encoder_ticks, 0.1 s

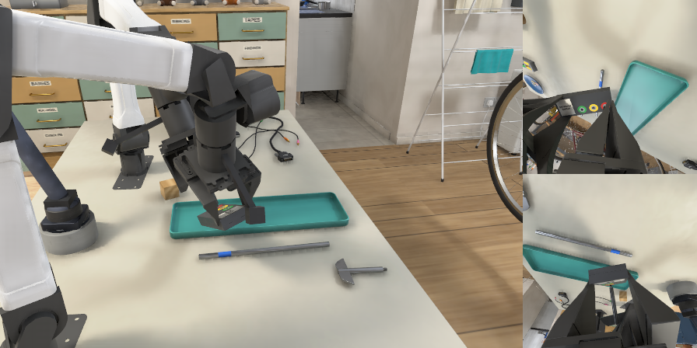R joints 32 1 103 65 69 -87, 322 -112 122, -4 40 -92, -86 -49 -17, 54. L joints 59 -2 110 46 98 64, 229 -12 120, 35 -30 -89, -6 94 -34, 3. Camera 334 -670 477, 6 89 -46, 100 -7 0
2413,2060,3223,2785,2834,1055,54,2721,2025,3296,2572,3167,2778,3

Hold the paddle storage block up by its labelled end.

2413,2060,3223,2785,2834,1057,44,2721,2026,3296,2573,3168,2527,0
